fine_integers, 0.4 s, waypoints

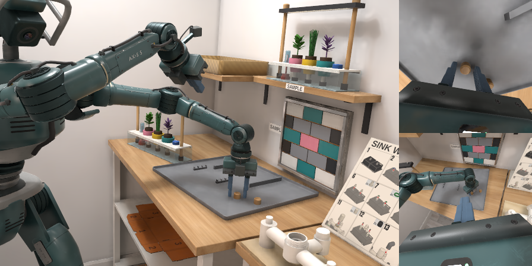R 463 231 394, 15 77 -62, 98 -18 0, 0. L 528 449 21, -1 0 -100, 94 33 -1, 39. Base. Camera 884 -705 517, -39 89 -24, 91 41 5
46309,23108,39408,-18560,-15463,-9046,0,52759,44917,2131,-18116,-25607,120,3933,0,0,0

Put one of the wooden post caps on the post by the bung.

46268,23145,39397,-18503,-15446,-9113,0,52740,44940,1980,-18006,-25676,-20,33,-16,4,2
